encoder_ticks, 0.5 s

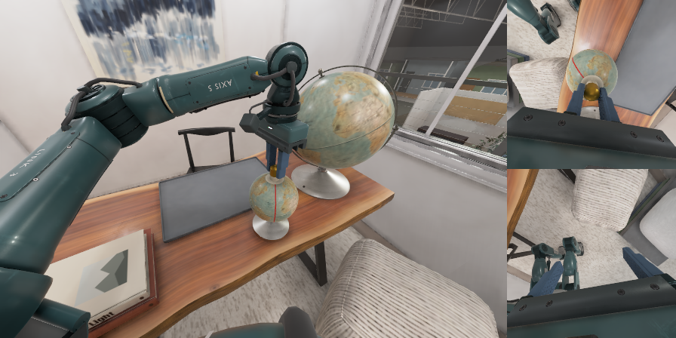R joints 22 113 5 123 -56 101 -148, 278 -371 1011, 0 0 -100, 0 -100 0, 110. L joints 104 18 -82 88 -76 103 -153, 445 34 971, -1 -1 -100, 71 70 -1, 26. Torso joints 255. Base. Head 12 35. Camera 116 18 1200, 80 17 -57, 21 -98 0
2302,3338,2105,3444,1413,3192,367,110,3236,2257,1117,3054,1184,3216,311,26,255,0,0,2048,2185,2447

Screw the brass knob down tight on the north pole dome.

2302,3337,2104,3444,1413,3192,367,110,3237,2258,1118,3053,1185,3218,309,41,255,0,0,2048,2185,2447
